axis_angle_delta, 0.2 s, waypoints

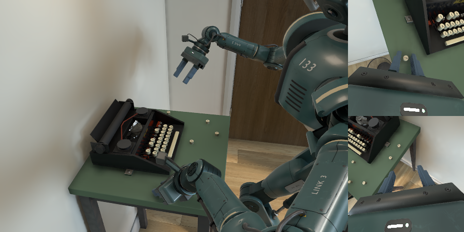R 492 -318 902, 49 48 -73, 71 -71 1, 60. L 451 190 818, 61 -34 -72, -48 -88 0, 25. Base. Camera 282 700 1444, 19 -79 -58, -98 -22 -3

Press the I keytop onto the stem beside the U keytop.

right position: 0.0 0.0 0.0
left position: 0.0 0.0 0.0; gripper: 0.0
base: 0.0 0.0 0.0
